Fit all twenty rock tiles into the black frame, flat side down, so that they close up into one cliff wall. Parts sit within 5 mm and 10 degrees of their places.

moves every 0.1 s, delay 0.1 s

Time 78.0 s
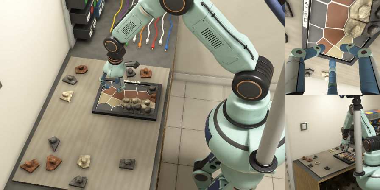C547 R469765512491600504463500407040t500472646i524514647m476514646e529638483

R455500543501520507500
R456501543501520507500
R455501543501519507500
R454501544501519508500
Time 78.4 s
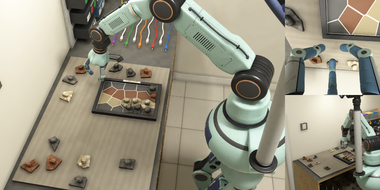C547 R450765531484598508437497422040t500472646i524514647m476514646e523650491

R455500542500519508500
R458500540500518508500
R465501534500515507500
R473503525500511505500
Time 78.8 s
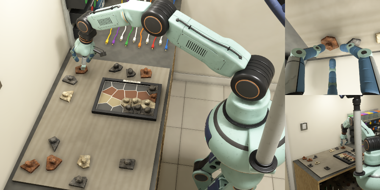C547 R431765549477597513419489442040t500472646i524514647m476514646e516670498

R484506514500506503500
R493508506500503502500
R498507501
R500506500
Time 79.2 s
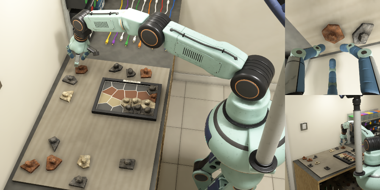C547 R426767554475596515415486449040t500472646i524514647m476514646e514686502

hold
hold
hold
R498500501t500505500i495497500m505497500
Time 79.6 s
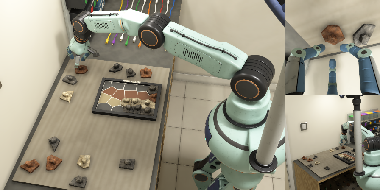C547 R426768554475596515415486449040t500472646i524514647m476514646e514687502

R496501503t500502500i498498499m501499499
R494506504t500505499i493495498m507496498
R495511503501500501500t500504500i496497500m504498500
R497515501m505497501
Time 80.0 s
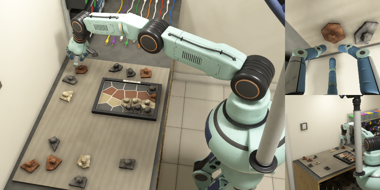C547 R424770556475596515415486449031t500476646i520511646m480512645e513693502

R499515500t500503501i497499501m502499501
R501511500499500499500t500503500i496498500m503498500
R502504499t500504500m503498500
R507502496498500497500t500503499i495497498m505497498
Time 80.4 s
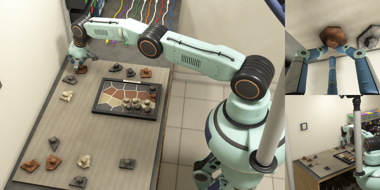C547 R424775556475596515415486449022t500480646i516509647m483510646e513699502

R512500493497500494500t500508497i490494495m511494495
R516500491496500492500t500512494i484491491m516491491
R518500489495500491500t500507497i491495496m509495496
R517500490495500492500t500500501i500500501m500500501
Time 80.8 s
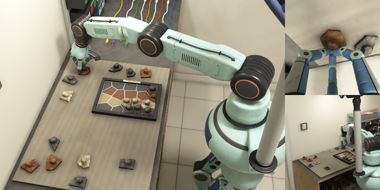C547 R429775552483598510414491449000t500490642i506503642m494503642e513697502

R513501492496500493500t500496502i503502502m497502502
R508500495t500496502i504503502m497503502
R504501498499500498500t500498502
R502500499t500499501
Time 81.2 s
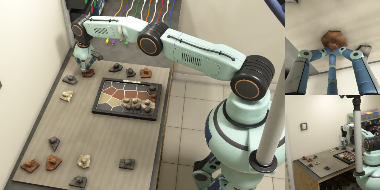C547 R434776549491599506414495450006t500487644i509505644m491505644e513696502

hold
Ri502500501m498501501
R500500500t500499501i503501502
Rt500498501i504501502m497501502
R500498500t500495501i507503502m495503501
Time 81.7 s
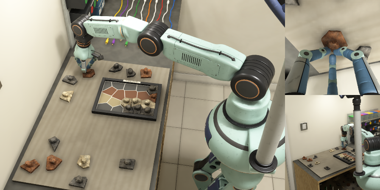C547 R435776549492600505414496450009t500486645i509506644m489506645e513696502

R500495500t500489501i511506502m490506502
R500489500t500486500i514508501m487508501
R501486500m489506501
R503487498499499498500t500494500
